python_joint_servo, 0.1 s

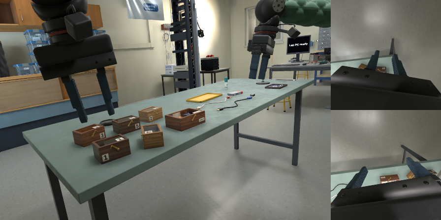R joints 94 31 -84 93 94 -86 44, 838 -25 211, 8 18 -98, -33 93 14, 110. L joints 114 66 -110 91 106 -87 6, 794 529 218, 3 -14 -99, 31 94 -13, 37. Torso joints 567. Camera 423 628 298, 81 -53 -24, -57 -82 -9
right.servo_j([1.634, 0.539, -1.460, 1.630, 1.637, -1.507, 0.772])
right.gripper.move(0.110)
left.servo_j([1.993, 1.153, -1.919, 1.593, 1.850, -1.514, 0.101])
left.gripper.move(0.037)
torso.move(0.567)

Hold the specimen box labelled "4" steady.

right.servo_j([1.601, 0.472, -1.446, 1.548, 1.605, -1.425, 0.635])
left.servo_j([1.932, 1.082, -1.890, 1.515, 1.880, -1.451, -0.019])
left.gripper.move(0.022)
